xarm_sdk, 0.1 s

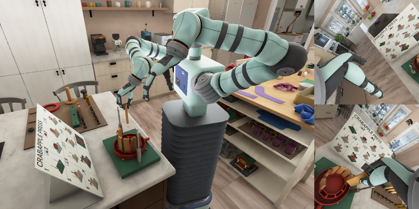R 406 154 249, 0 2 -100, 99 11 0, 4, tips 13 31 105, 17 48 105, 4 47 105. L 311 392 422, 0 0 -100, -91 -42 0, 81, tips 13 10 103, 18 -89 104, 3 -90 105. Base. Camera 433 847 644, -22 -84 -49, -97 24 1
right.set_servo_cartesian([405.8, 154.0, 248.8, -180.0, -1.4, 96.2])
right.set_gripper_position(47)
right.move_thumb(13.0, 30.7, 105.3)
right.move_index(17.5, 48.2, 104.9)
right.move_middle(3.9, 47.2, 105.1)
left.set_servo_cartesian([311.1, 391.9, 422.5, 179.8, -0.2, -65.3])
left.set_gripper_position(850)
left.move_thumb(12.7, 10.3, 103.3)
left.move_index(17.8, -89.0, 104.3)
left.move_middle(3.4, -89.5, 105.2)
base.move(0.0, 0.0, 0.0)

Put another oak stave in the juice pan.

right.set_servo_cartesian([364.6, 180.8, 238.3, -180.0, -1.9, 94.7])
right.set_gripper_position(0)
right.move_thumb(13.4, 51.4, 97.4)
right.move_index(16.9, 37.2, 100.3)
right.move_middle(4.0, 39.8, 101.7)
left.set_servo_cartesian([311.3, 391.7, 422.5, 179.8, -0.2, -65.3])
base.move(0.1, 0.2, 0.0)
